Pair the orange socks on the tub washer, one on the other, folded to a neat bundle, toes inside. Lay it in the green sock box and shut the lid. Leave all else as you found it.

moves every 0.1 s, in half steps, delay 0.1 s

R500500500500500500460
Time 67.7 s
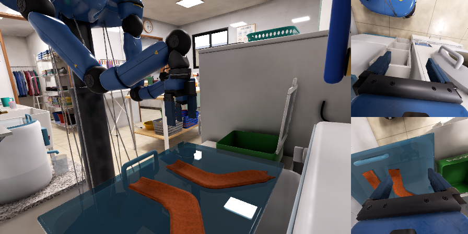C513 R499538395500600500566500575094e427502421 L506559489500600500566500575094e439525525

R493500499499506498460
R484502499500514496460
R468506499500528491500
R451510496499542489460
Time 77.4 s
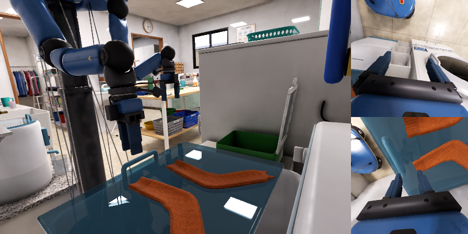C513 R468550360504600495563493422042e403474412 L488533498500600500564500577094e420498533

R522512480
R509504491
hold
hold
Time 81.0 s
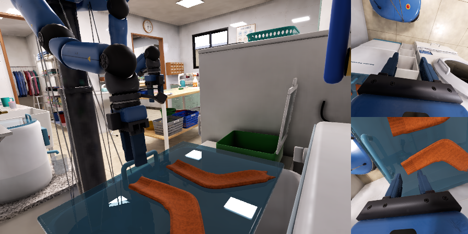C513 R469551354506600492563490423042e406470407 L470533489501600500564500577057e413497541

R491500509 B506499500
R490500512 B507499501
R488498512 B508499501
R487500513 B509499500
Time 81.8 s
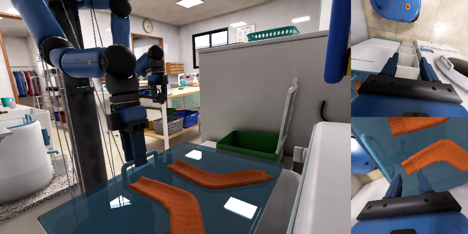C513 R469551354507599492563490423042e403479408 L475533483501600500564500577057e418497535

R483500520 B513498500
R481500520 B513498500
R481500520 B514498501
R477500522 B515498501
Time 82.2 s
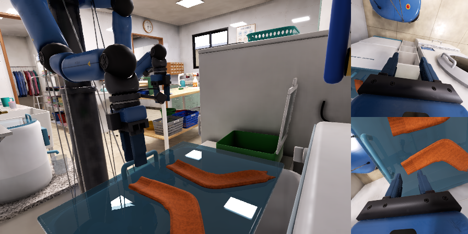C513 R469551354507599492563490423042e403484408 L480533478501600500564500577057e422497530

R477500522 B515498500
R477502522 B515498500
R477500522 B516498501
R477500525500502500500 B517498501
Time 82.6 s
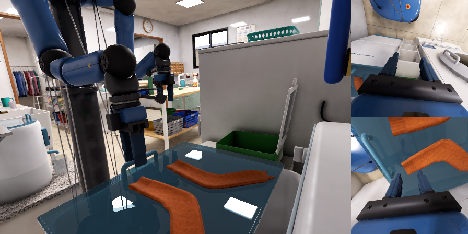C513 R469551354507599492563490423042e402488407 L484533474501600500564500577057e427497525

R477500525 B516497500
R476500525 B516497500
R476500523 B517498501
R474500524 B517498501
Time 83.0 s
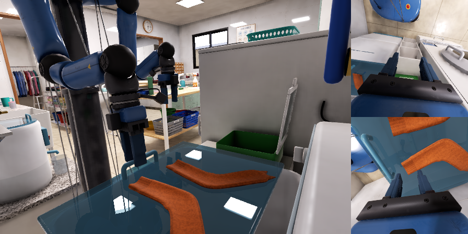C513 R469551354507599492563490423042e401492407 L489533469501600500563500577057e432497520

R476500525 B517497501
R477500527 B517497500
R476500525 B517498500
R476500523 B516498501
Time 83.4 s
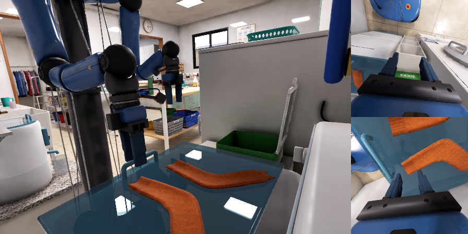C513 R469551354507599492563490423042e400494406 L494533463501600500563500577057e437497514

R478500524 B516498501
R476500525 B516497500
R476500525 B516498500
R479500521 B515498501
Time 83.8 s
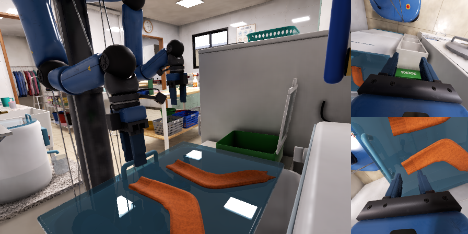C513 R469551354507599492563490423042e400496405 L499533458501600500563500577057e441497509

R479500521 B514498501
R479498521 B514498501
R479500521 B514498500
R481500520 B513498500
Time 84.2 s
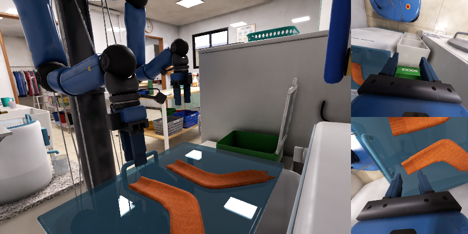C513 R469551355507599492563490423042e399497404 L504533453501600500563500578057e446497505

R482500518 B512498500
R484500517 B512498501
R485498516 B511498501
R485500516503502501500 B510499500
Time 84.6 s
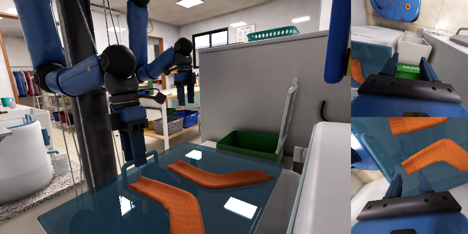C513 R469551354506600493563490423042e399498403 L507533449501600500563500578057e449497501

R485500514 B509499500
R486500513500500500500 B509499500
R490500511 B508499501
R491500509 B507499500
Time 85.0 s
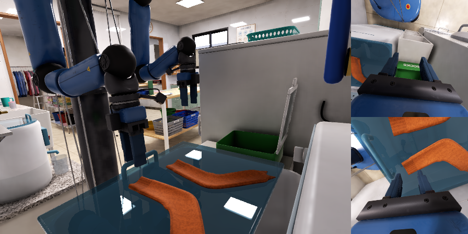C513 R469551354506600493563491423042e398498402 L510533447501600500563500578057e452497498

R493500508 B505499500
R493498508 B504499500
R492498506 B504499500
R494500505
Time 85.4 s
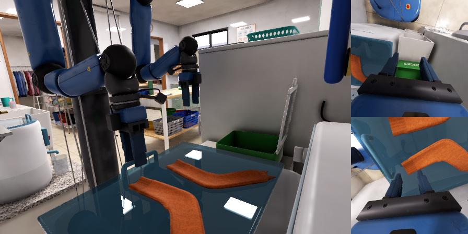C513 R469551354506600493563491423042e398498402 L511533445501600500563500578057e453497496

B502500500
hold
R501498502
hold
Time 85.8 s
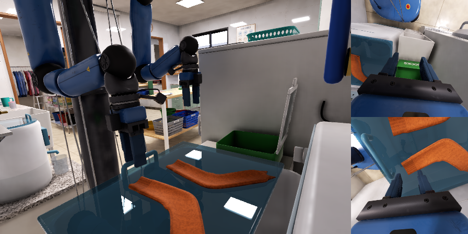C513 R469551354506600493563491423042e398498401 L511533445501600500563500578057e453497496

hold
hold
R500512500501500502500
R501528502502500504500
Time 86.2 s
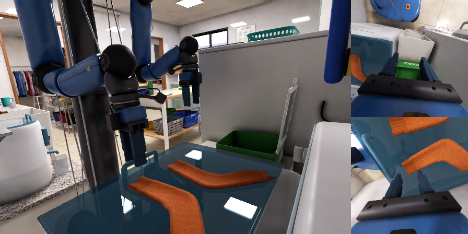C513 R469552355506600493563491423042e398498401 L511533445501600500563500578057e453497496

R501544502
R500554500503500501500
R500554500
R500546500
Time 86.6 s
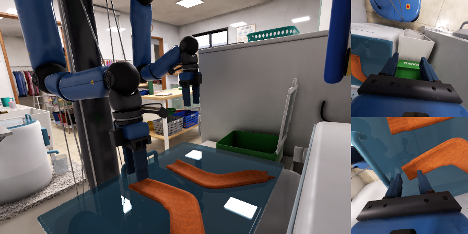C513 R469563355504600495563493423042e399498401 L511533445501600500563500578057e453497496

R498536501
R498528501
R500520500
hold
